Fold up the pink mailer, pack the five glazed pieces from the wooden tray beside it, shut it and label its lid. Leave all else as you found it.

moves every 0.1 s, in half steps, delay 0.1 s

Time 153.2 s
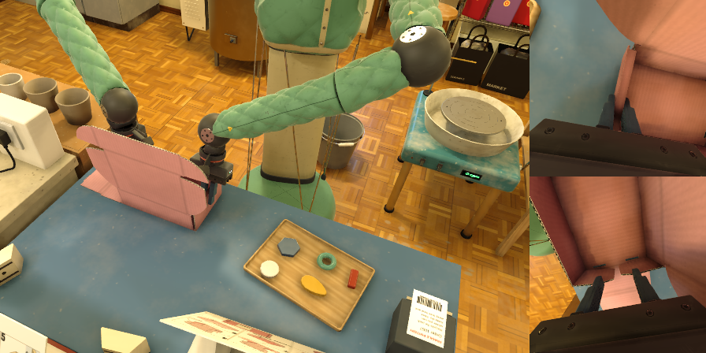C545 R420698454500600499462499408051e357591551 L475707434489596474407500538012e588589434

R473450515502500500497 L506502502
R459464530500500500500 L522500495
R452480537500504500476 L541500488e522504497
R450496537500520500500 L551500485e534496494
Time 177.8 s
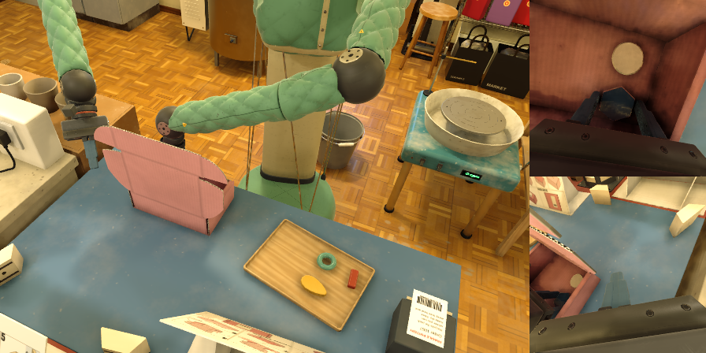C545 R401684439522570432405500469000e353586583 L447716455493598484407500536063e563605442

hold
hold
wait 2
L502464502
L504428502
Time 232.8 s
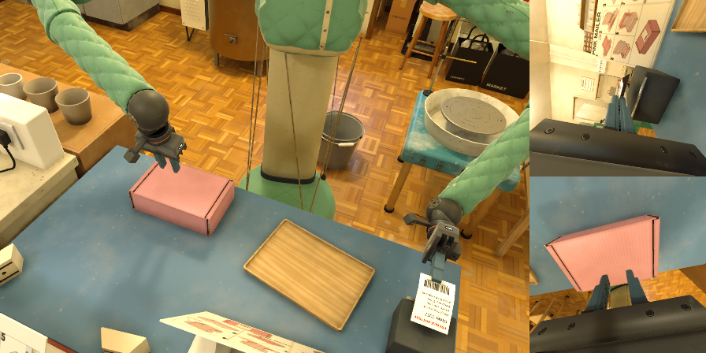C545 R452680439507598519407500536030e367600523 L604688368461500408500600500000e706613479

L394492572500500500500e458524466
L394496574502500500500e452528464
L398496571e448530463
L398496571502500500500e444532463
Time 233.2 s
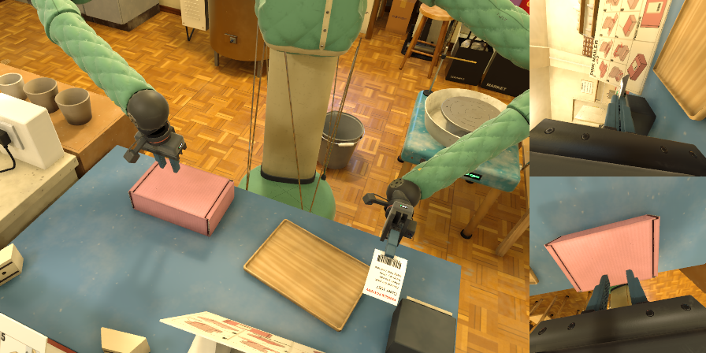C545 R451680439507598519407500536030e367600523 L581687382462501408500600501000e699618473

L398496571502500498500e440536463
L396494571502500498500e434536461
L396496573e428540462
L396494573502500500500e422542462
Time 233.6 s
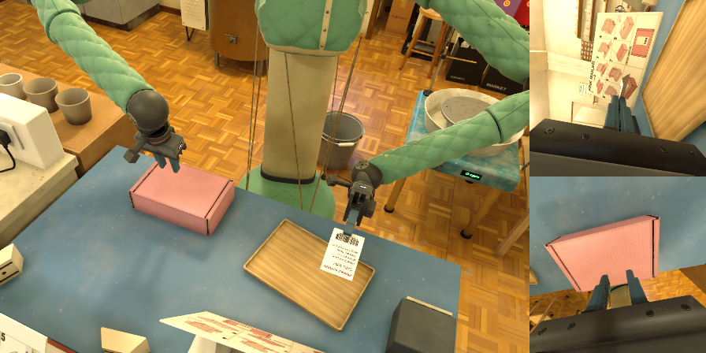C545 R451680439507598519407500536030e367599523 L558687397462503408502600503000e686625465

L398496571502498500500e418544464
L396496571502498500500e412546466
L398496571502500500500e408546471
L398496573502500500500e406546473
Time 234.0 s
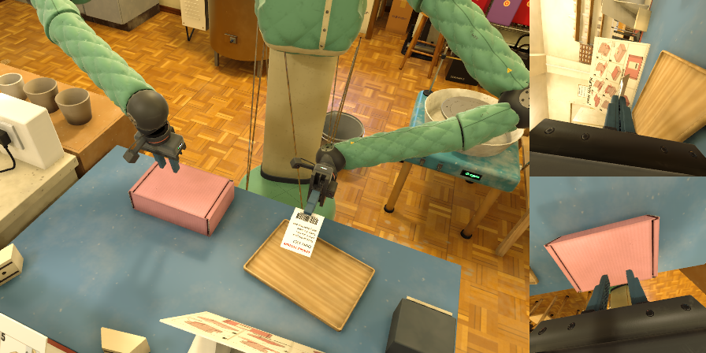C545 R451680439507598519407500536030e367599523 L535687412463505407502600505000e669634458

L398494573502500500500e401548477
L402496571502500498500e399546483
L401496569502500498500e395546487
L396496571e387548492
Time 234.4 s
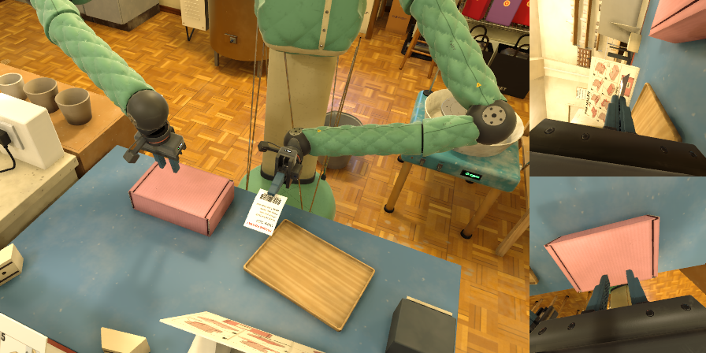C545 R451680439507598519407500536030e367599523 L513686426463507407503600506000e648644454

L398496571502500500500e386546496
L393496568502500500500e380542500
L391498562502498500500e378540506
L391498554502498500500e378536512
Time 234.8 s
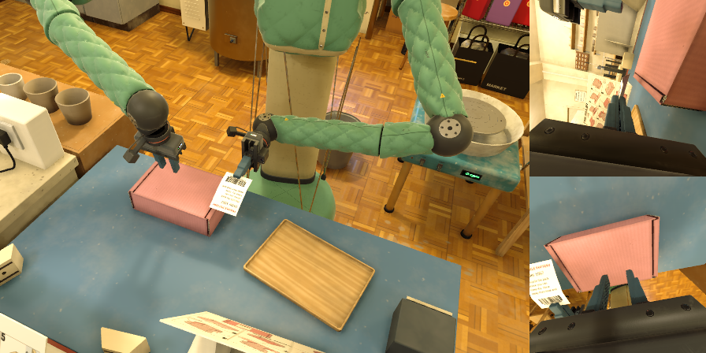C545 R451680439507598519407500536030e367600523 L489686440463508407503600508000e623654454

L388502550504500500500e381532516
L398502539e391524520
L408500533e403518519
L425500526e421514518
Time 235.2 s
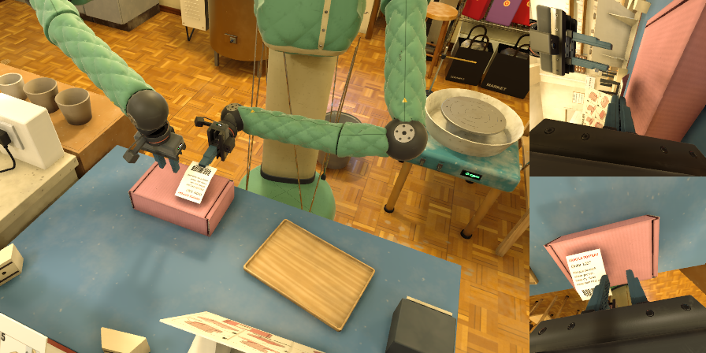C545 R451680439507598519407500536030e367599522 L466687449464510407503599509000e599659457

L449500519e443510515
L475496511
hold
hold
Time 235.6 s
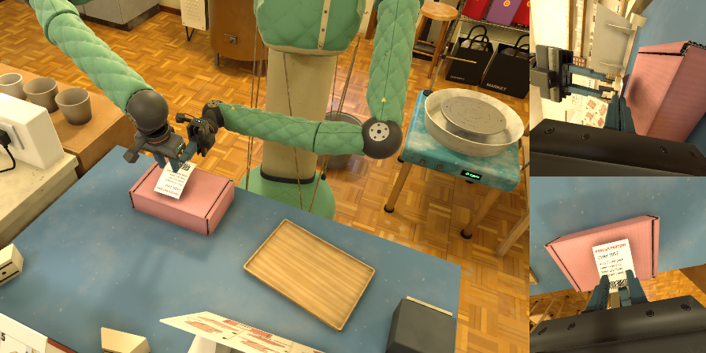C545 R451680439507598519407500536030e367600522 L456687452464510407504599509000e592661459

hold
hold
hold
L502498502
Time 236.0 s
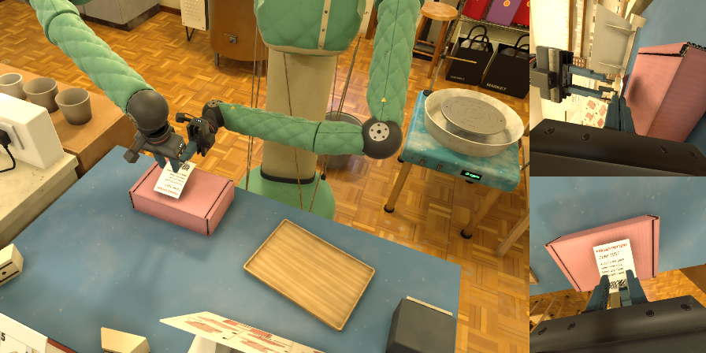C545 R451680439507598519407500536030e367600522 L456687452464510407504599510000e592661459

L502498500
hold
hold
hold
R504508504 L502514504510500495500
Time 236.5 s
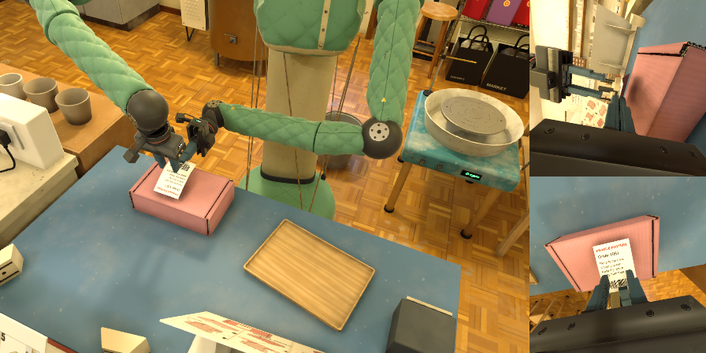C545 R451681439507598519407500536030e367600522 L456688452464511408504599510000e592661459

R504520504500502498500 L500530506520500491500
R504530504 L500532504523500489500
R502534502500500500500 L500526502527500489500e500506504
R502538502 L502518500529500488500
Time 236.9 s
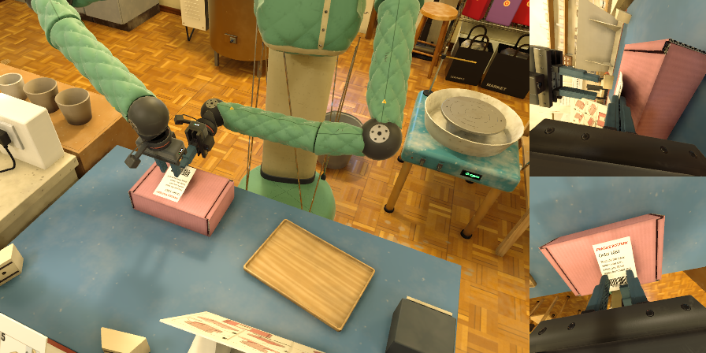C545 R452687440508598520407500537030e368602522 L456694452465529411511596527000e593663461

R502538500 L502510500531500488500
R502536502 L502506500531500486500
R502534502 L500500500527500489500
R502528502 L500500500518500493500
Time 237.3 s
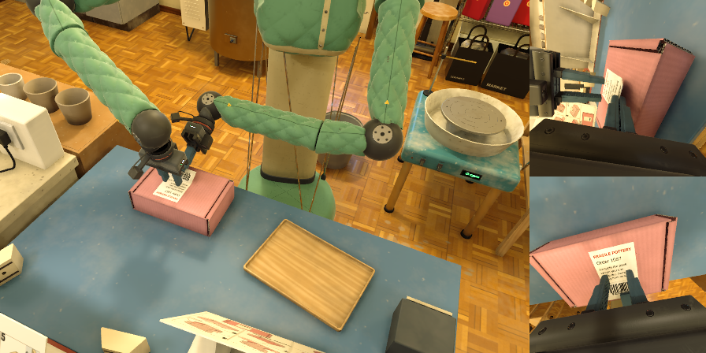C545 R452696440508598520407500537030e369606521 L455696452469551420519586547000e593663461

R502520502
R502516502
R502512502
R502514502
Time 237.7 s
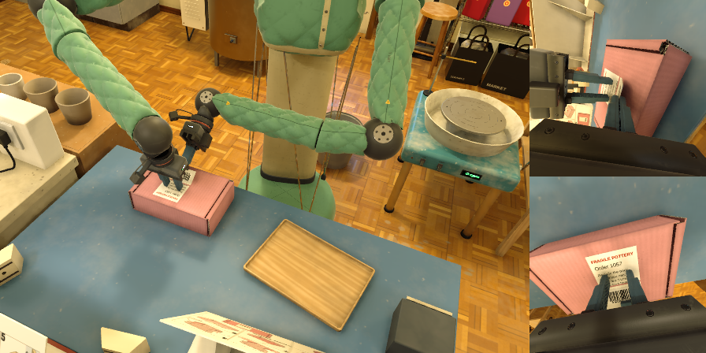C545 R452698440508598519407500537030e369607521 L455695452469552421519585549000e593663461

hold
hold
L502498500500500500500
hold
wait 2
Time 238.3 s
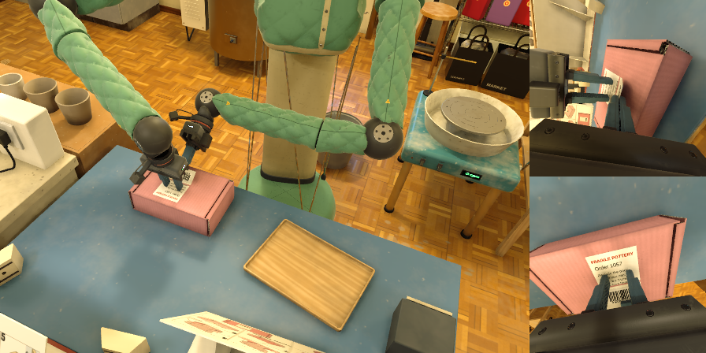C545 R452698439508598520407500537030e370607521 L455695452469552420519585548000e593663461

L502498502500500500500
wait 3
L502498502500500500510
L502500500502500498508
L502502500
L502502500
L502498502
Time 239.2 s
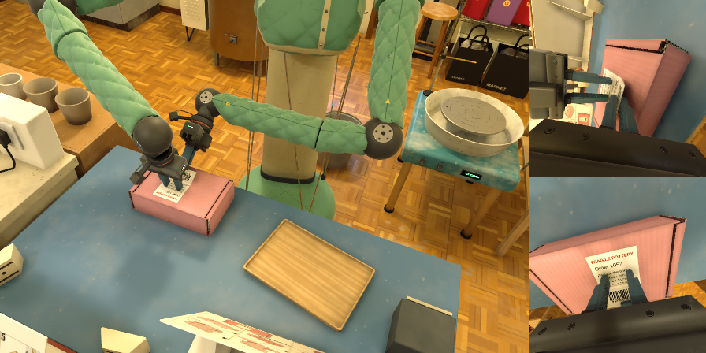C545 R452698439508598519407500537030e370607521 L455696452469553421520585549006e593664461

L504492508
R502510504 L509484518
R504496508 L516476531
R509480518 L518470541
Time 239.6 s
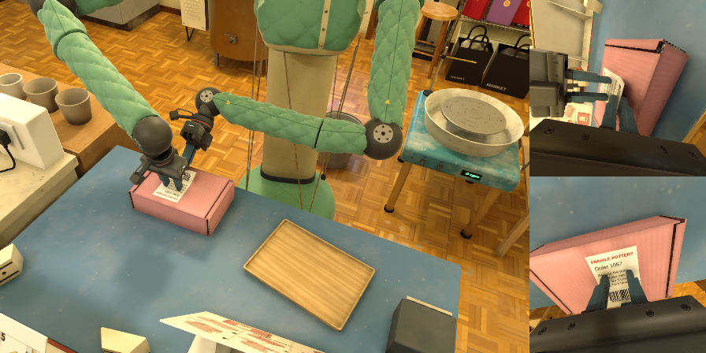C545 R452698439508598520407500537030e369607521 L456694454469553421520585549006e594664461

R518472539504500498500 L525462557496500502500
R525476557506500498500 L530458571492500502500e498500502
R525496561508500498500 L532462574492500502500e496500502
R523510549508500498500 L535466564492500504500e500504504
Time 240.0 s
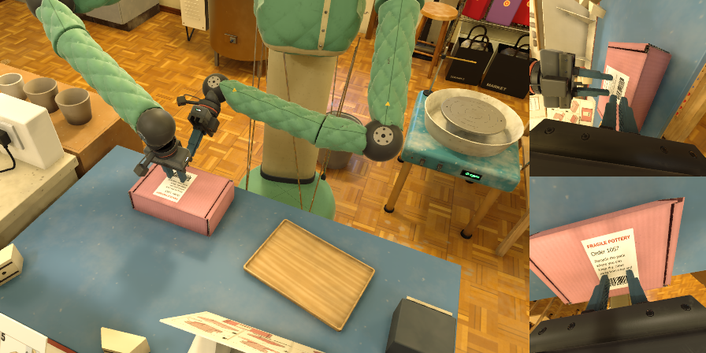C545 R455695448509597522407500537030e367606525 L461687466468550419519587546006e594664462

R513518527506500498500 L552482533e528504499
R506518508 L566494503498500500540e554498491
R504516500 L574498490498500500540e567492489
R504512502 L568498493500500500540e562492491
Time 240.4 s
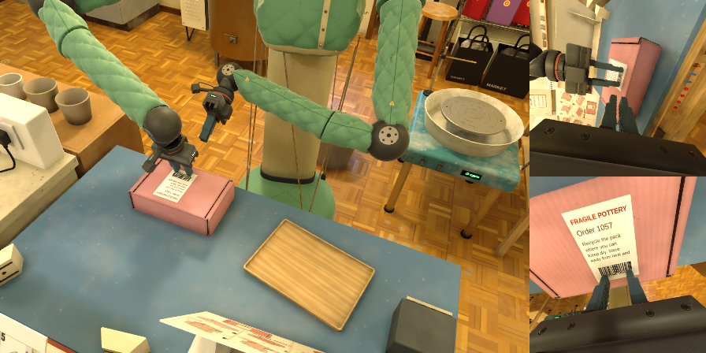C545 R457698453510596526407500537030e368608525 L473684472467547418518588544006e605664461

L540500496500500500540
R502514504 L512500499500498500530
hold
hold
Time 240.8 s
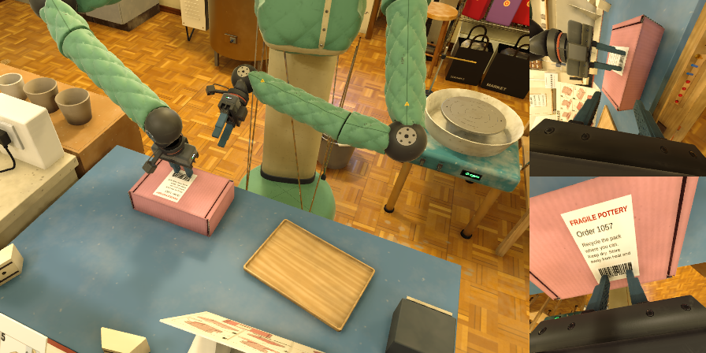C545 R457698453510596525407500537030e368608525 L480684472468547418517588544060e609664460

hold
hold
R502494502
R502472500500500500530
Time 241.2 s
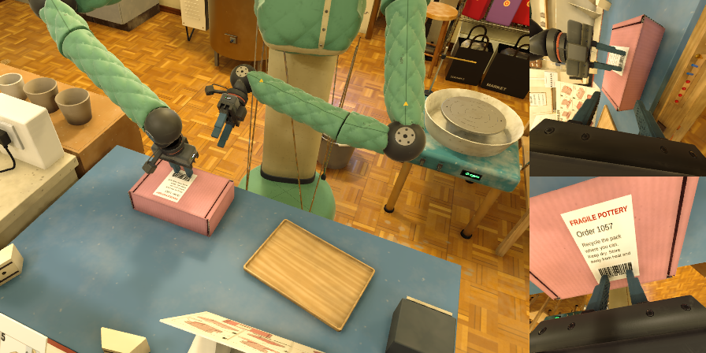C545 R457697453510596526407500537030e368608525 L480684471468547418517588544060e609664460

R500436496496500500500
R498408492492500502500e490464507
R495400486490500505500e492462502
R495408482492500504500e496466496
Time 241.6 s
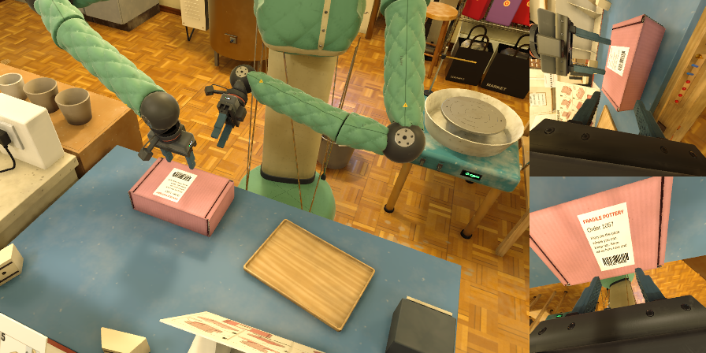C545 R456682450509597521407500537060e365601527 L479684472468547418517588544060e609664460

R497446488496500502500
R500480494
hold
hold
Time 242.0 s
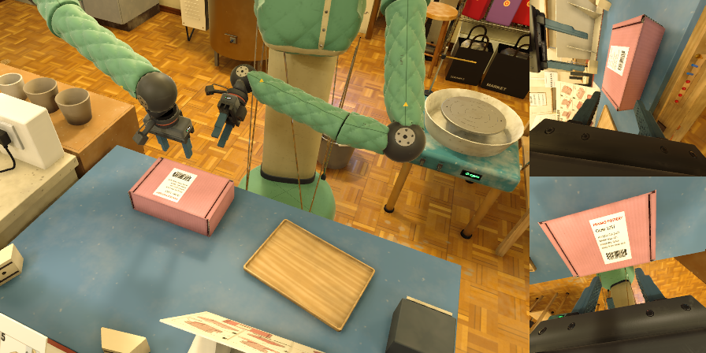C545 R455675448508598520407500537060e365599527 L479684471468547418517588544060e609664460

hold
hold
R504498504
R504498504
